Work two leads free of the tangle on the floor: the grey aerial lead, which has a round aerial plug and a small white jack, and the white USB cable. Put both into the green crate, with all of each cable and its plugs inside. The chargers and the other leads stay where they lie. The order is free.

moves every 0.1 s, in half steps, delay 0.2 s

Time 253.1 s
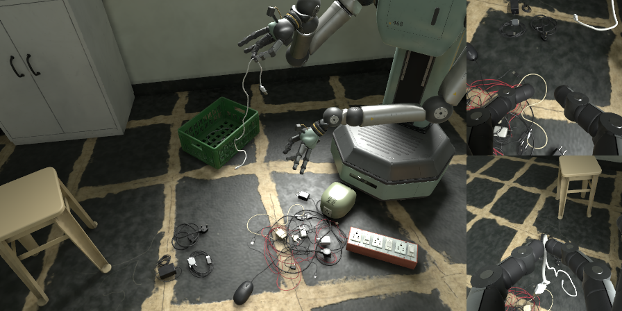C543 R507637517424547456450500587000t500491646i523578645m500508649r477589640e552681595 L535748511425565484480500598020t500520645i523397629m500482646r477397629e667700507

L588470507e578514474
L587462497500498500500e576508474
L587452485500494500500e572502471
L583440468500492498500e567496468
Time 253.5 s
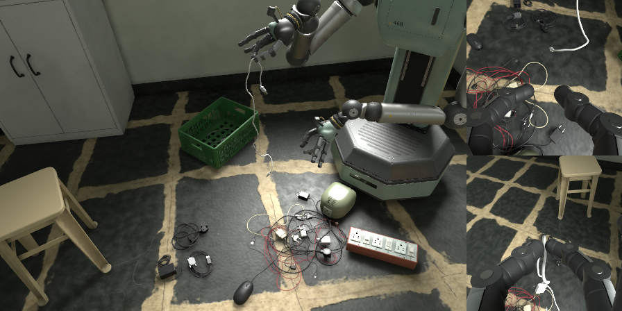C543 R507636517423547456450500587000t500491646i523578645m500508649r477589640e552681595 L553743514425565484480500598020t500520645i523397629m500482646r477397629e684704502

L576432455500490498500e561492468
L573428447500488498500e558490471
L570428444500488500500e555490477
L570428444500488500500e554490485
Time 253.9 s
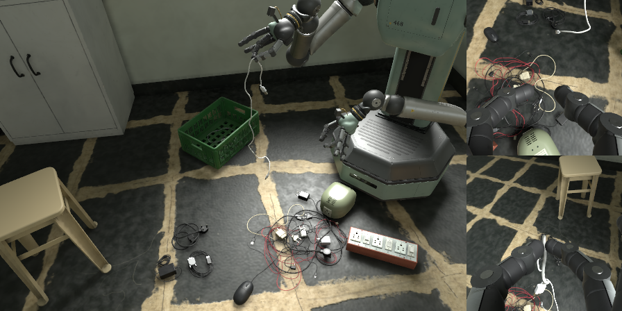C543 R507636517423547456450500587000t500491646i523578645m500508649r477589640e552681595 L571731509427565481475500597020t500520645i523397629m500482646r477397629e700704495

L568428444500488498500e554498505
L568426444498490498500e551512543
L570426444498490500500e537532604
L567428446500488500500e504544668
